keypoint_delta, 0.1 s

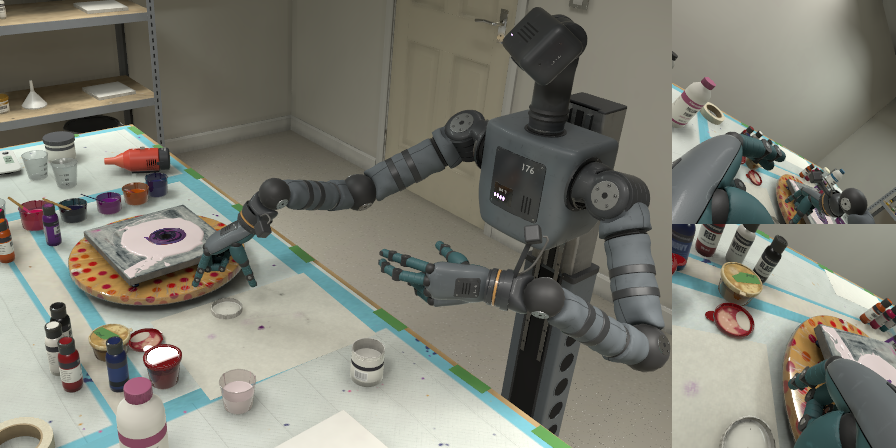R -202 800 1262, 0 100 0, -100 0 -5, 72, tips 15 -12 123, 15 106 124, 6 43 74, -10 40 66, -21 39 60. L 153 593 1046, -53 6 84, 85 6 53, 96, tips 15 12 123, 24 -105 124, 6 -106 125, -10 -40 68, -21 -38 64. Camera 873, 2 46 89, 100 -4 0

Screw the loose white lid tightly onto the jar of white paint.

R500502500496501500505501501t500503501i500498501m500500500r500500500l500500500 L500500500t500500500i500500500m500500500r500500499l500500497
